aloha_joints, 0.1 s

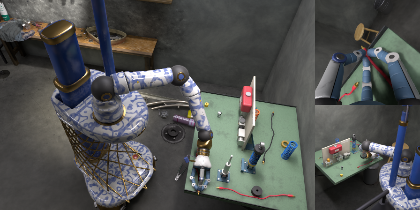R joints -55 86 -37 85 -38 41 -39, 582 21 676, 42 -81 -42, -19 37 -91, 5, tips 0 -13 146, 11 2 145, -8 2 146. Torso joints 474. Base. Camera 743 -520 1923, -38 51 -77, 80 60 0
[-0.964, 1.500, -0.652, 1.480, -0.658, 0.723, -0.674, 0.04, 0.000, -0.013, 0.146, 0.011, 0.002, 0.145, -0.008, 0.002, 0.146, 0.474, 0.000, 0.000, 0.000]

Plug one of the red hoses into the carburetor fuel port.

[-0.962, 1.503, -0.651, 1.478, -0.657, 0.719, -0.671, 0.03, 0.000, 0.002, 0.138, -0.008, -0.005, 0.134, 0.010, -0.006, 0.134, 0.473, 0.000, 0.000, 0.000]
